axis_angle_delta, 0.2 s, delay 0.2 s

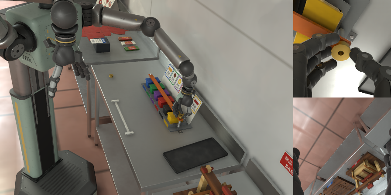R 455 -310 549, 0 0 -100, 0 100 0, 126, tips 0 -75 145, 23 74 147, 0 74 147, -23 74 147. L 672 326 105, 0 0 -100, 97 -25 0, 23, tips 0 20 145, 23 -13 145, 0 -22 147, -23 -14 146. Base. Camera 1033 -917 1101, -35 74 -58, 86 49 11

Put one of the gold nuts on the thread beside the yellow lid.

right position: 0.0 -0.1 -0.1; rotation: 0.70 0.69 -0.17 0.1; index: 0.0 0.0 0.0; middle: 0.0 0.0 0.0; ring: 0.0 0.0 0.0
left position: 0.0 -0.2 0.0; rotation: 0.00 0.00 -1.00 52.3; gripper: 0.9; thumb: 0.0 -0.2 0.0; index: 0.0 -0.1 0.1; middle: 0.0 0.4 -0.1; ring: 0.0 -0.1 0.0
base: 0.0 0.0 0.0
